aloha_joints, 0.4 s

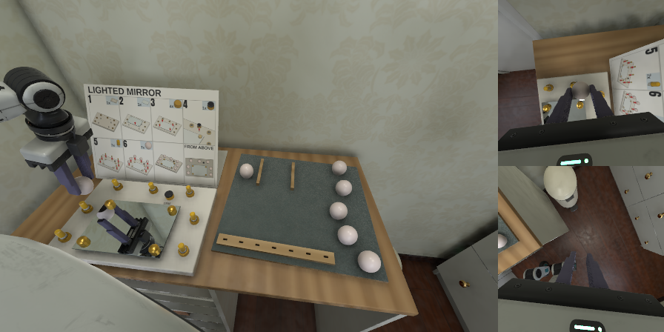R joints 76 84 -78 120 -92 89 57, 355 -384 923, 0 0 -100, -35 -94 0, 27. L joints 94 103 -95 111 76 -96 -61, 276 586 938, -9 24 -97, 93 37 1, 44. Torso joints 372. Base. Head 26 44. Camera 144 36 1345, 65 31 -70, 44 -90 0
[1.637, 1.800, -1.652, 1.944, 1.322, -1.684, -1.060, 0.34, 1.327, 1.458, -1.364, 2.101, -1.611, 1.556, 0.998, 0.21, 0.372, 0.000, 0.000, 0.000, 0.451, 0.770]

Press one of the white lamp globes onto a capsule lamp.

[1.647, 1.893, -1.700, 2.007, 1.294, -1.644, -1.119, 0.26, 1.328, 1.459, -1.364, 2.102, -1.611, 1.556, 0.999, 0.21, 0.372, 0.000, 0.000, 0.000, 0.449, 0.769]
